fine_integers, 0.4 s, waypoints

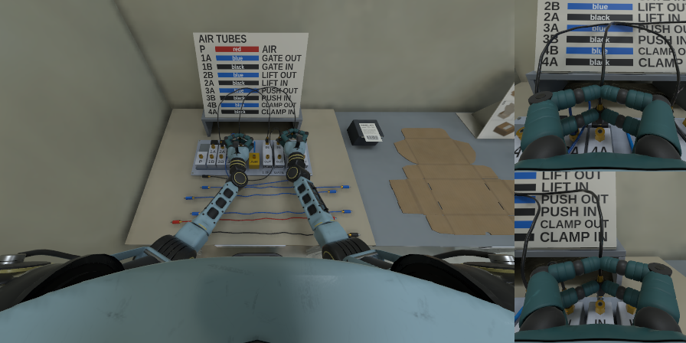R 640 -150 123, 100 0 0, 0 -100 0, 0, tips 19 -6 108, 19 6 108, -19 9 109, -19 -9 109. L 616 75 121, 100 0 0, 0 -100 0, 0, tips 19 6 108, 19 -6 108, -19 -9 109, -19 9 109. Base. Head 0 60. Camera 119 0 681, 50 0 -87, 0 -100 0
64046,-15016,12273,22169,12,22224,0,1856,-569,10801,1857,558,10794,-1857,909,10931,-1857,-904,10944,61585,7459,12148,22190,10,22233,0,1857,583,10788,1857,-560,10800,-1857,-919,10948,-1857,885,10946,0,0,0,6,10508

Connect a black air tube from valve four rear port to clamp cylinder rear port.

63846,-15017,11073,22182,18,22214,0,1857,405,9991,1857,-849,9482,-1857,-771,9473,-1857,793,9479,61585,7459,11148,22201,-5,22224,0,1858,-423,9894,1857,874,9459,-1857,826,9388,-1857,-908,9326,20,1,0,-21,10508
